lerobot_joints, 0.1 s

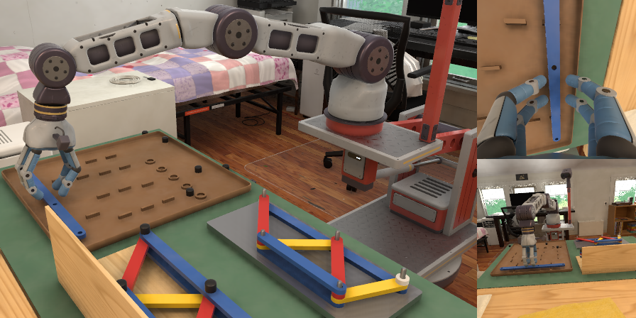R joints 8 71 30 2 68 -9, 1144 -116 42, 19 0 -98, 98 0 19, 29, tips 18 -23 147, 18 22 146, -18 23 146, -18 -23 146. Torso joints 291. Base. Camera 1381 802 508, -57 -71 -42, -78 62 1
{"j1.pos": 8.5, "j2.pos": 71.1, "j3.pos": 29.9, "j4.pos": 1.9, "j5.pos": 68.3, "j6.pos": -9.1, "grip.pos": 23, "thumb_x.pos": 18.5, "thumb_y.pos": -22.9, "thumb_z.pos": 146.8, "index_x.pos": 18.4, "index_y.pos": 22.5, "index_z.pos": 146.2, "middle_x.pos": -18.4, "middle_y.pos": 22.6, "middle_z.pos": 146.5, "ring_x.pos": -18.4, "ring_y.pos": -22.6, "ring_z.pos": 146.3, "t1.pos": 291.1, "forward.pos": 0.0, "left.pos": 0.0, "turn_left.pos": 0.0}

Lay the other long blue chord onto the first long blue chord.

{"j1.pos": 8.5, "j2.pos": 71.4, "j3.pos": 30.3, "j4.pos": 1.9, "j5.pos": 67.7, "j6.pos": -9.1, "grip.pos": 23, "thumb_x.pos": 18.5, "thumb_y.pos": -23.1, "thumb_z.pos": 146.7, "index_x.pos": 18.4, "index_y.pos": 22.6, "index_z.pos": 146.1, "middle_x.pos": -18.4, "middle_y.pos": 22.6, "middle_z.pos": 146.4, "ring_x.pos": -18.4, "ring_y.pos": -23.2, "ring_z.pos": 146.3, "t1.pos": 291.1, "forward.pos": 0.0, "left.pos": 0.0, "turn_left.pos": 0.0}
